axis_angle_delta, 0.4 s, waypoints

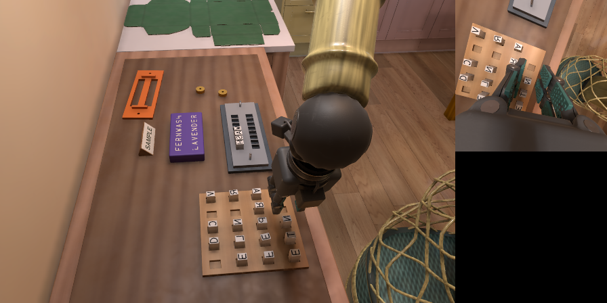R 587 215 79, 10 -33 -94, -95 -30 1, 30. Camera 630 606 555, 11 -71 -70, -99 -16 1

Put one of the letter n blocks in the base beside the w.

position: -0.1 0.2 -2.8; rotation: 0.99 0.16 0.02 0.7
